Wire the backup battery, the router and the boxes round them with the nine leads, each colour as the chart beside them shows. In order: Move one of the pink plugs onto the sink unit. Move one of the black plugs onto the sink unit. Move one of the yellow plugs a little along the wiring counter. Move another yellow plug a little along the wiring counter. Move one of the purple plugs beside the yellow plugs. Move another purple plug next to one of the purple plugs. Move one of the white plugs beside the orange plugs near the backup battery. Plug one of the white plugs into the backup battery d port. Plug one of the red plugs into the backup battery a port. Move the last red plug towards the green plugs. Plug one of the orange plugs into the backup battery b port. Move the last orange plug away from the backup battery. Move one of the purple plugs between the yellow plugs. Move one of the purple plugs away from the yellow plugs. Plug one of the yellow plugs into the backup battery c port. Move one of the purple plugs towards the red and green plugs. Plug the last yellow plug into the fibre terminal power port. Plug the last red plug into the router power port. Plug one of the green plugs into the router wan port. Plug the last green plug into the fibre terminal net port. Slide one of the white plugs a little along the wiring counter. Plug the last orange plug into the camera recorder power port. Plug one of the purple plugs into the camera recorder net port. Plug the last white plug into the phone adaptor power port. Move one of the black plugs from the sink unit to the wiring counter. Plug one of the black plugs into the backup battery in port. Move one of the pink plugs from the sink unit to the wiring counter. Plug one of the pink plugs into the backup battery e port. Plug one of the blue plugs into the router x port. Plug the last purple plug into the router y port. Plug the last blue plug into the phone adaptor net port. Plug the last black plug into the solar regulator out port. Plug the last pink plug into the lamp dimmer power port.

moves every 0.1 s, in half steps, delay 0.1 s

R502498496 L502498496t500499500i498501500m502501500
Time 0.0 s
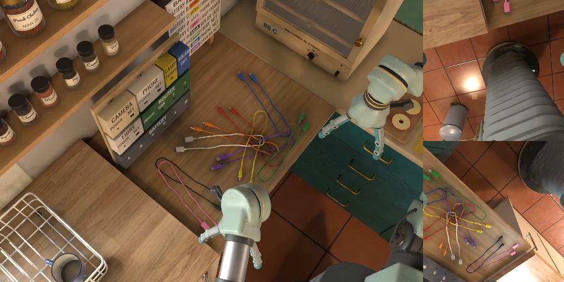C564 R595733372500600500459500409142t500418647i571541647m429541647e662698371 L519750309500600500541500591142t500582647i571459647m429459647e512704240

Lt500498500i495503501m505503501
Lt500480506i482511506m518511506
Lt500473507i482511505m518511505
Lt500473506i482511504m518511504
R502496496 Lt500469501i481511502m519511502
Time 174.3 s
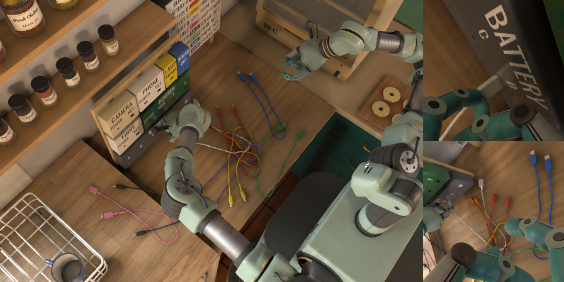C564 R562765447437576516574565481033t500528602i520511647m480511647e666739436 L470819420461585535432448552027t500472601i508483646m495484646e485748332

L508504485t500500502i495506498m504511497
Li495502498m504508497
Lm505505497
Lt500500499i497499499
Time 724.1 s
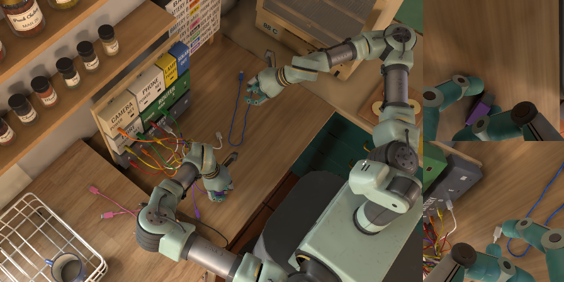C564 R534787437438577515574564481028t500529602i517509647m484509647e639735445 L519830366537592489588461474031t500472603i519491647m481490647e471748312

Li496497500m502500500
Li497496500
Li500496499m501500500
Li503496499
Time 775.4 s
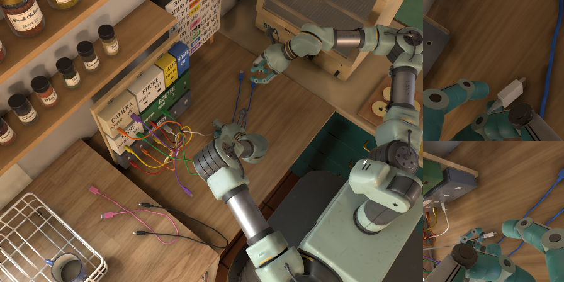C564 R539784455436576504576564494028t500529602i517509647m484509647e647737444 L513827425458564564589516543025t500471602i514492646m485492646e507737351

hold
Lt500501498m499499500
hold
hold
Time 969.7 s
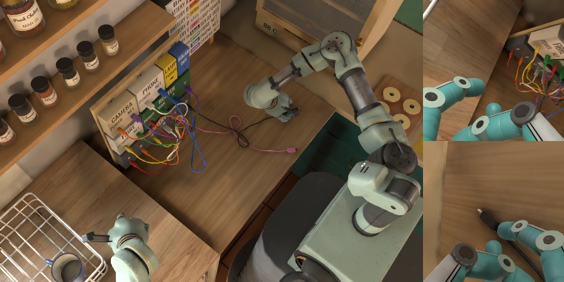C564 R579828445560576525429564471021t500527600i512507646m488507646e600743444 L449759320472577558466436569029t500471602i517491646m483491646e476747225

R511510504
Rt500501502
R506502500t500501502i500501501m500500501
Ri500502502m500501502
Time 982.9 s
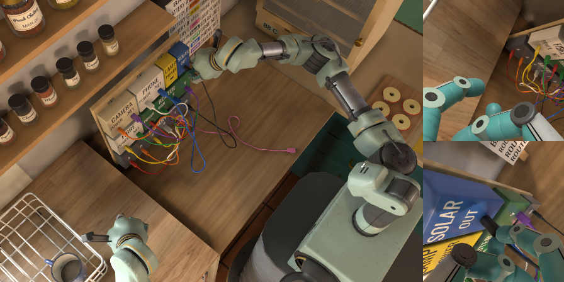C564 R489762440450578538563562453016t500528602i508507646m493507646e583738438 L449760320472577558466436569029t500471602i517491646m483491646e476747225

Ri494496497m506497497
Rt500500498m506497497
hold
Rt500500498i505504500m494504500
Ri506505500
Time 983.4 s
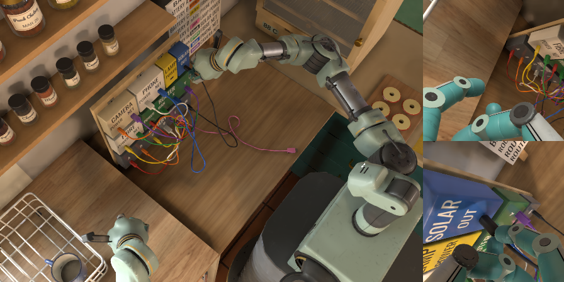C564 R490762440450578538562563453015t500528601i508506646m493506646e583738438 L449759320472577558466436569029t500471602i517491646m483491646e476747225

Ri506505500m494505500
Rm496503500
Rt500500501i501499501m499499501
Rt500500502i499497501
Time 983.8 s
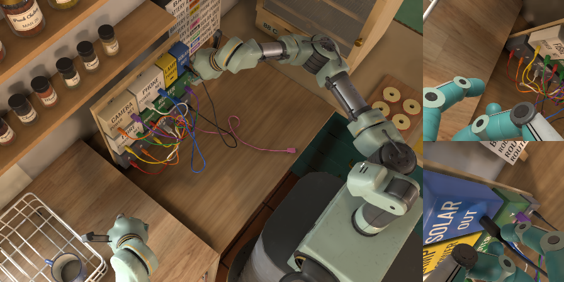C564 R489762441450578538562563453025t500528600i513511645m487510646e583739438 L449760320472577558466436569029t500471602i517491646m483491646e476747225

Rm501497501
Ri498497500
R503498500t500500501
hold
hold
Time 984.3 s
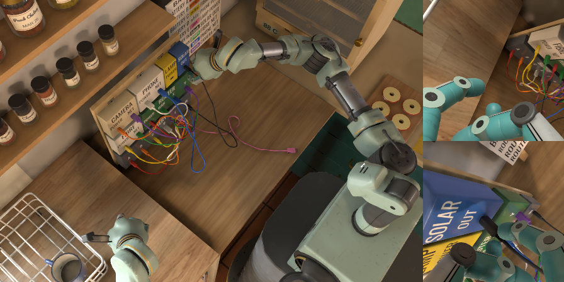C564 R489762441450578538562563453021t500528602i511507646m488507647e583739438 L449760320472577558466436569029t500471602i517491646m483491646e476747225

R507488496
R512478493
R522462486500502500500t500500498
R533452480500506500500t500500499
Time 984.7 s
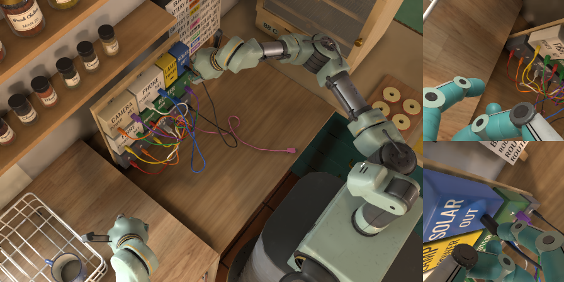C564 R490760440450578538562563453021t500528602i511507646m488507647e584737438 L449760320472577558466436569029t500471602i517491646m483491646e476747225

R546454474500516500500
R555464469500526500500t500500501
R564482467500536500500
R571496466500544500500
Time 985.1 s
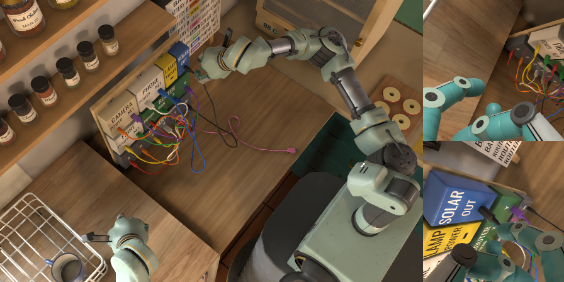C564 R498754435454578543556563446021t500528602i511507646m488507647e587729438 L449759320472577558466436569029t500471602i517491646m483491646e476747225

R574506467500550500500t500500498
R573514465500552500500
R573518465500552500500
R570524465500552500500
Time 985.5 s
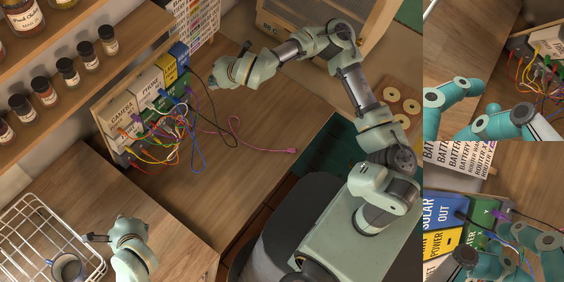C564 R510756430467577554540563433021t500528600i511507646m488507647e588718435 L449760320472577558466436569029t500471602i517491646m483491646e476747225

R571526466500552500500
R571530469499552498500t500500501
R571532469499552498500
R569534471500552500500t500500502
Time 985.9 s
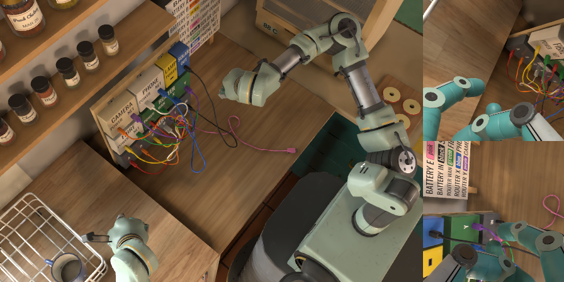C564 R521761425484577561520563425021t500528601i511507646m488507647e587707430 L449760320472577558466436569029t500471602i517491646m483491646e476747225

R565538469500552500500e475460464
R564540470500552500500
R562542471500552500500t500500498
R561544473500552500500
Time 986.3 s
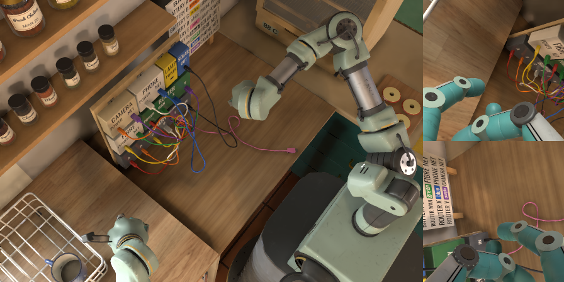C564 R531767421502577564498564423021t500528602i511507646m488507647e584700424 L449760320472577558466436569029t500471602i517491646m483491646e476747225

R561546473500552500500
R559548474500552500500
R559550474500552500500
R556552476500552500500t500500501
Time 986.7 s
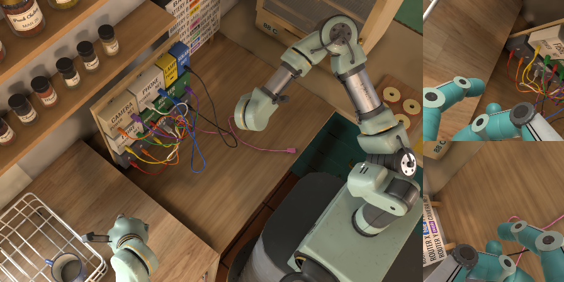C564 R541775416520577561476564427021t500528600i511507646m488507647e579697419 L449760320472577558466436569029t500471602i517491646m483491646e476747225

R554554478500552500500
R552556478500552500500t500500502e471522496
R552558478497552500500e473528502
R550560479497550500500e474534506
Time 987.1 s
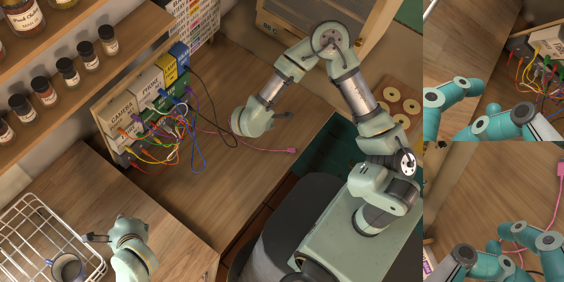C564 R550785412536577553456564437021t500528602i511507646m488507647e574699417 L449760320472577558466436569029t500471602i517491646m483491646e476747225

R547562481500550500500t500500498e475536508
R546564483500550500500t500499497
R541566484500552500500
R540568485500552500500
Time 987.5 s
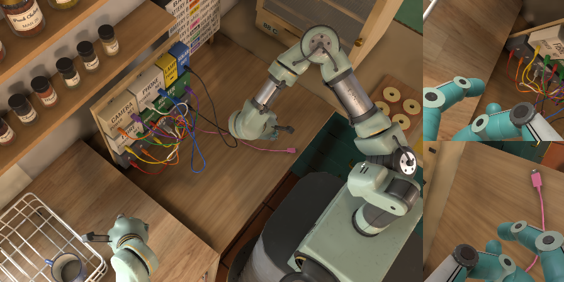C564 R557795409549577541440564452020t500528599i511507646m488507647e571705418 L449760320472577558466436569029t500471602i517491646m483491646e476747225

R537570488500552500500e489560527
R532572489500550500500t500501501e498578541
R529574491500550500500t500501502e511594553
R526576494500550500500e517598554
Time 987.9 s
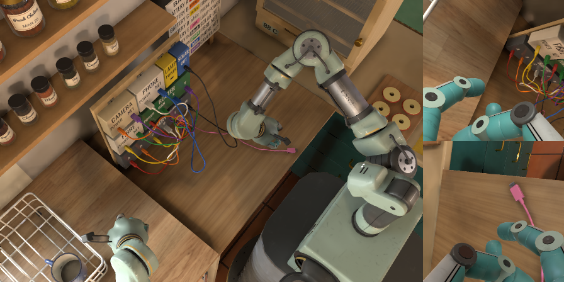C564 R562807407559577525429564470021t500528600i511507646m488507647e570715424 L449760320472577558466436569029t500471602i517491646m483491646e476747225

R523574496500550500500t500500502e520596549
R519568497500546500500e522588542
R513556497500538500500t500500499e517570530
R510540497500526500500t500500497
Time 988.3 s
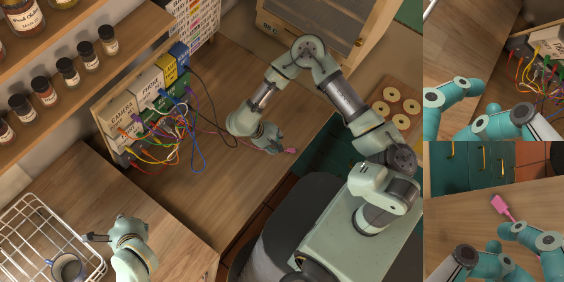C564 R565818406564576509424565490021t500528602i511507646m488507647e574729431 L449760320472577558466436569029t500471602i517491646m483491646e476747225

R507522499500516500500t500500498
hold
hold
R503500500t500500501
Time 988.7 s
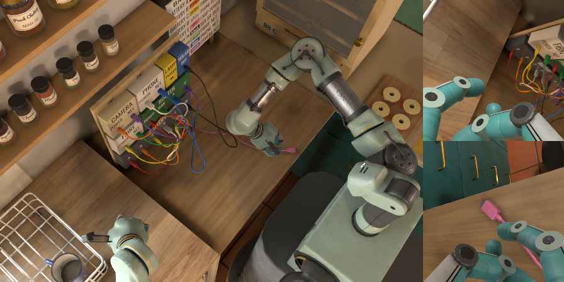C564 R566821405565576505424565495021t500528600i511507646m488507647e575732432 L449760320472577558466436569029t500471602i517491646m483491646e476747225

hold
Rt500500502
R507502499t500500502
R516510500500500503500e511518509
R527522501t500500498e525534521
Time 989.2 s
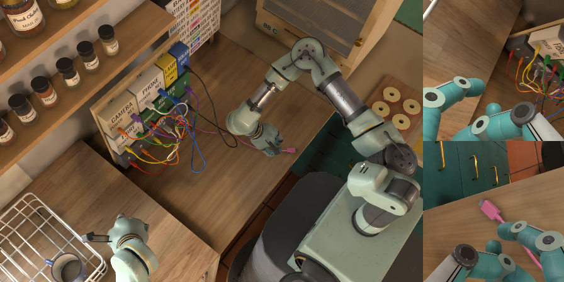C564 R566822405565576505424565495021t500528602i511507646m488507647e575733432 L449760320472577558466436569029t500471602i517491646m483491646e476747225

R535534502500502503500e532548525
R535540502e525550521
R530540501
R521532500
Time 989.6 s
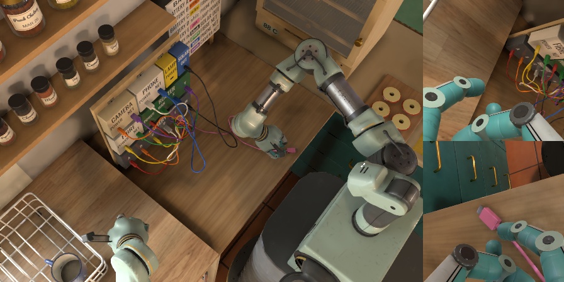C564 R571828406564577504423564496021t500528600i511507646m488507647e579740436 L449759320472577558466436569029t500471602i517491646m483491646e476746225

R516520500t500500501
R513510500
Rt500500502
Rt500500502i502501501
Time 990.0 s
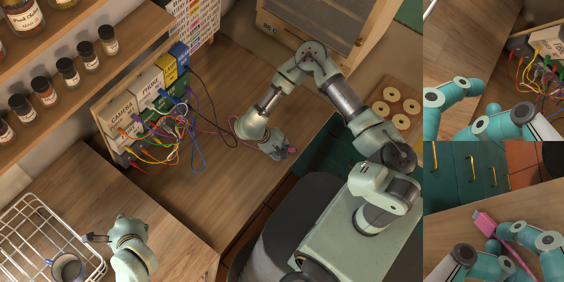C564 R572830406564577504423564496019t500528601i511506646m489506646e580742437 L449760320472577558466436569029t500471602i517491646m483491646e476746224

Ri503502503m498503502
Rt500500498i504504503m497504502
Ri504505504m496506503
Ri492498498m508498498
Ri486495492m514495493
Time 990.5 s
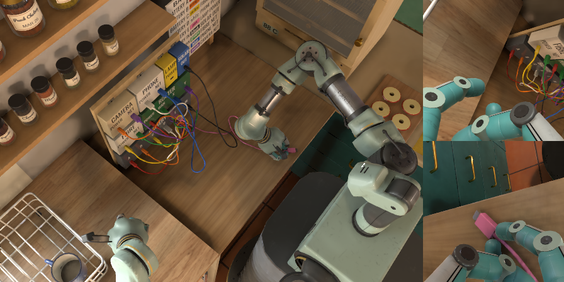C564 R573830406564577504423564496019t500528600i510505647m489506646e580742437 L449760320472577558466436569029t500471602i517491646m483491646e476746225

Ri487495492
Rt500500501i489497494m510497495
Ri491499496m507500497
Rt500500502
Rt500500502m507501497
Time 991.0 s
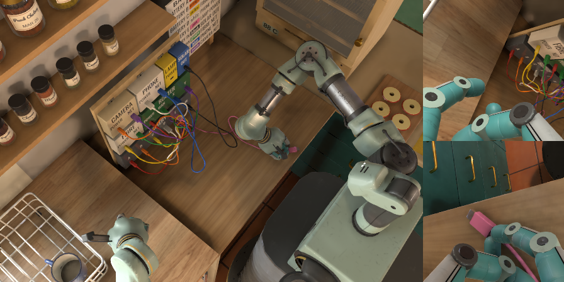C564 R573831406564577504423564496012t500528600i506502645m493503644e580742437 L449760320472577558466436569029t500471602i517491646m483491646e476746225

hold
hold
hold
R503492500
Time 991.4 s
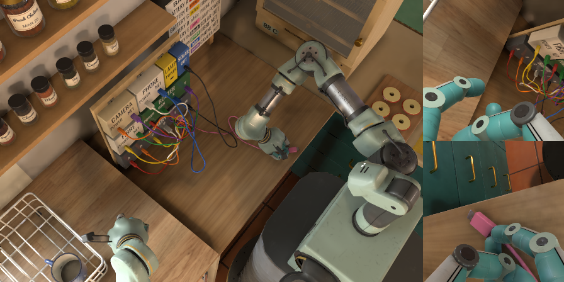C564 R573831406564577504423564496012t500528602i506503645m493503645e580742437 L449760320472577558466436569029t500471602i517491646m483491646e476746225

R506482500
R506464500500498500500
R504448499500494500500
R497430497500482503500
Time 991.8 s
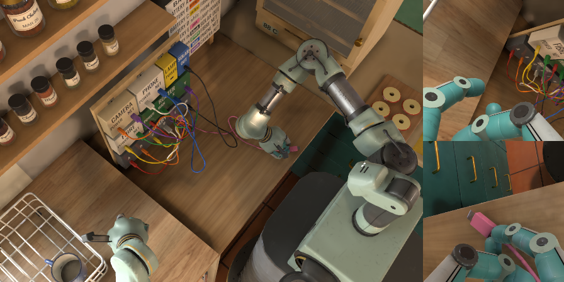C564 R573827406564577505423564495013t500528602i506503645m493503645e581739437 L449760320472577558466436569029t500471602i517491646m483491646e476746225

R491418495500472503500
R482410491498462504500
R477406491500454503500e480430473
R471406488498450504500
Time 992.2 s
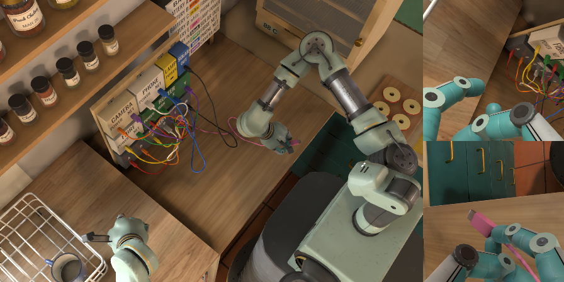C564 R570813405560578515424562481012t500528602i506503645m493503645e579727434 L449760320472577558466436569029t500471602i517491646m483491646e476746224

R470406486500448503500
R467408486498448504500
R463410484498448501500
R460416481498450501500
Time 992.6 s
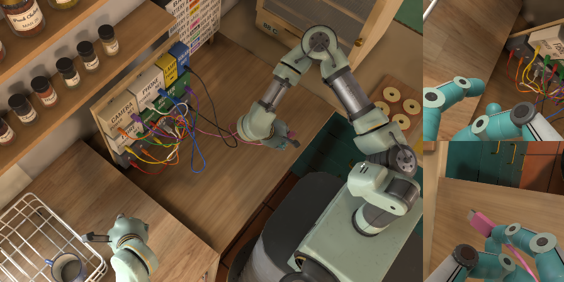C564 R565799403552580531432560459013t500528602i506503645m493504645e577716428 L449760320472577558466436569029t500471602i517491646m483491646e476747225

R456420479498450501500
R454424479498450501500
R451426479498448501500e486458465
R448430478498448501500
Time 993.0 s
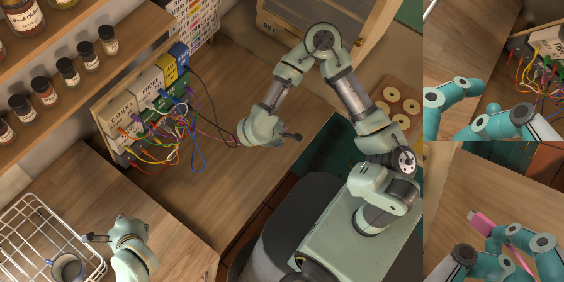C564 R557787400541580543445559441013t500528602i506503645m493504645e574706421 L449760320472577558466436569029t500471602i517491646m483491646e476747225

R445432478498448501500
R442434481498448501500
R439436483498448501500
R436440486498448501500
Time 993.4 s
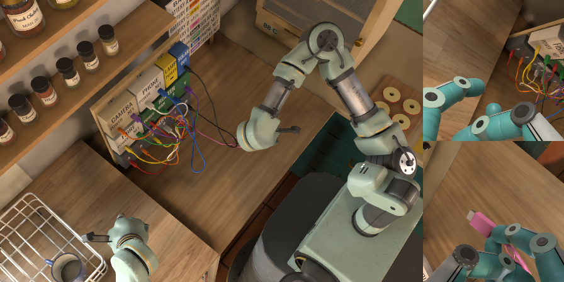C564 R547776397526581552464558427013t500528602i506503645m493504645e572701416 L449760320472577558466436569029t500471602i517491646m483491646e476747225

R434442490498450501500
R434446496498450501500
R433446501498448501500e499500498
R434450508498448501500
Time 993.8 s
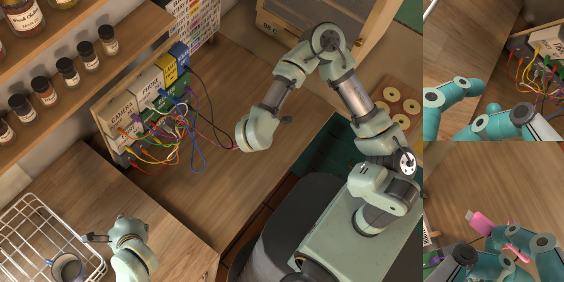C564 R535767396511582557486557419013t500528602i506503645m493504645e572699415 L449760320472577558466436569029t500471602i517491646m483491646e476747225

R435452513498448501500e504512515
R437458519498448501500e505522522
R437460524498448501500e505532527
R438464529498448501500
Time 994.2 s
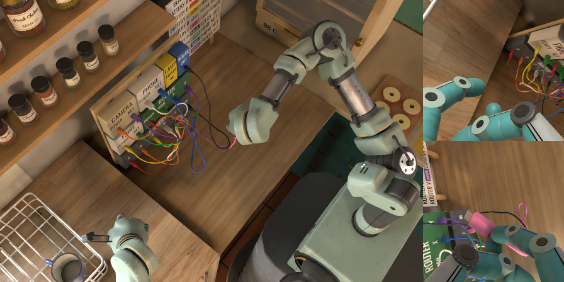C564 R523761398494583556510556418012t500528602i506503645m493504645e573701418 L449759320472577558466436569029t500471602i517491646m483491646e476747225

R438468531500448500500
R439472536500448500500
R440476540500448500500
R441482545498450501500
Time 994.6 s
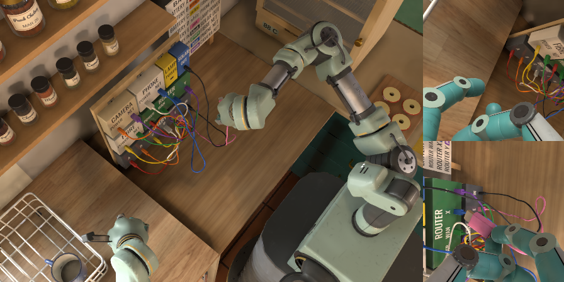C564 R512756403479583552533556424013t500528602i506503645m493504645e573711424 L449760320472577558466436569029t500471602i517491646m483491646e476747225

R439488549498450501500e497592537
R432496559499454498500e486602527
R426506567498458494500
R421516574497464490500
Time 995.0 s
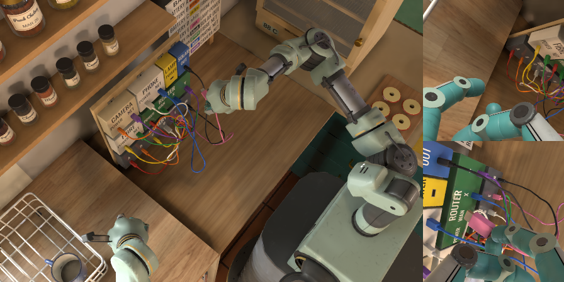C564 R501755412468584543552554434013t500528602i506503645m493504645e572726429 L449759320472577558466436569029t500471602i517491646m483491646e476747225

R424524574498470488500
R436526567498476488500
R451526554499482490500
R468520537500488494500
